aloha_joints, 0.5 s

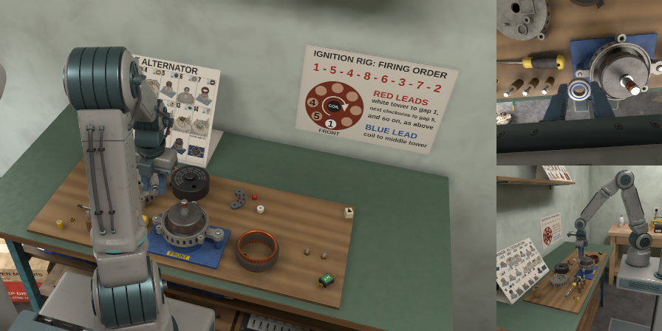R joints -28 15 -13 127 6 39 11, 425 110 178, 0 0 -100, 1 -100 0, 31. Torso joints 590. Base. Camera -416 -314 1087, 73 17 -67, 26 -96 4
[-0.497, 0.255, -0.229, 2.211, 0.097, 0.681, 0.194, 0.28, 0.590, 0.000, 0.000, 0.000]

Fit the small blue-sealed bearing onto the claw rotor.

[-0.368, 0.162, -0.291, 2.266, 0.070, 0.723, 0.024, 0.18, 0.590, 0.000, 0.000, 0.000]
